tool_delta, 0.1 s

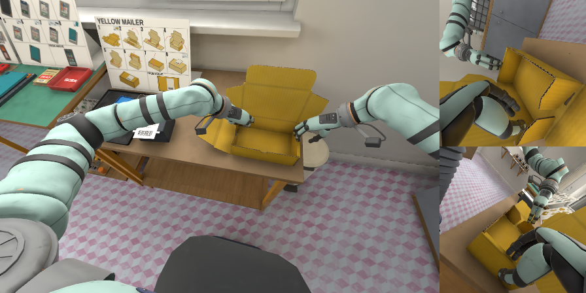R 243 456 292, -8 100 3, -96 -8 26, 24, tips 12 21 104, 18 58 105, 3 58 105. L 44 452 360, 11 90 43, -98 2 22, 16, tips 13 -24 104, 17 -52 105, 3 -52 105. Base. Head 14 45. Camera 1244, -5 86 52, 100 6 0

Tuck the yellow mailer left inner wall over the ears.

R499499505501500500502t500500500i500499500m499504502 L494508482500517500498t500499500i500500500m500500500 B500500500 E499500
